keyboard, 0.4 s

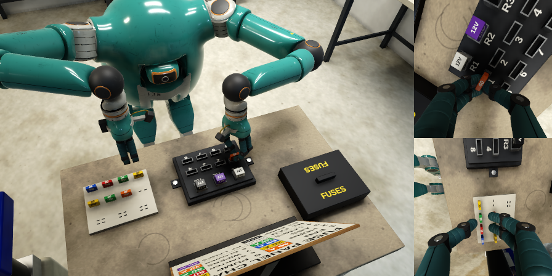R -199 669 465, 3 100 -8, 32 -8 -94, 18, tips 0 -18 145, 12 17 146, -12 17 147. L 99 752 524, 7 98 -18, -72 18 67, 0, tips 0 6 143, 12 -10 147, -12 -7 145. Base. Camera 814, 1 79 61, 100 -1 0

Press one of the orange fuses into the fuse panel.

L> f6
